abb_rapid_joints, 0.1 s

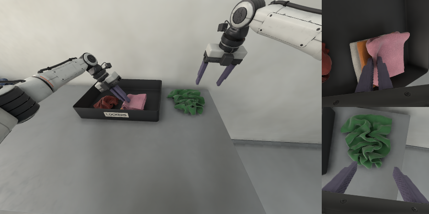R joints 106 26 -91 64 94 -88 36, 631 -173 212, 25 6 -97, 5 -100 -5, 91. L joints 83 36 -80 44 111 -85 9, 618 256 71, 3 -50 -86, 3 -86 51, 10. Torso joints 301. Base. Head 6 43. Camera 152 8 475, 73 7 -68, 10 -100 0
T_ROB_R: MoveAbsJ [105.6,26.0,-91.4,64.3,94.2,-87.5,36.0], vmax, fine, tool0;
T_ROB_R: g_MoveTo 90.6;
T_ROB_L: MoveAbsJ [82.9,35.8,-79.5,44.1,111.4,-84.8,8.6], vmax, fine, tool0;
T_ROB_L: g_MoveTo 10.0;
Set_torso [300.8];
Set_base [0.0,0.0,0.0];
Set_head [5.7,43.0];

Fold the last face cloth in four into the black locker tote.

T_ROB_L: MoveAbsJ [82.1,36.0,-78.9,42.8,112.1,-84.9,6.9], vmax, fine, tool0;
T_ROB_L: g_MoveTo 5.4;
Set_base [-0.3,0.0,0.0];
Set_head [5.8,42.9];
